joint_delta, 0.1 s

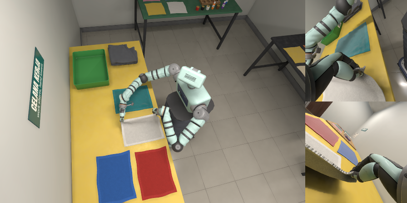R joints 67 33 -40 72 98 -50 -18, 659 -19 89, 22 37 -90, 45 78 43, 0, tips 13 37 104, 19 42 105, 3 40 105. L joints 64 41 -49 134 93 -104 61, 362 24 88, -5 11 -99, -44 89 12, 0, tips 16 -34 104, 18 -46 105, 4 -38 102. Torso joints 184. Base. Camera 776 601 1532, -26 -43 -87, -92 38 9

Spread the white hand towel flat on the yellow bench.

R488516496497510479491500t507538472i494471480m502486491 L501454460473456496514500t503460472i498529482m500508495 B500500500
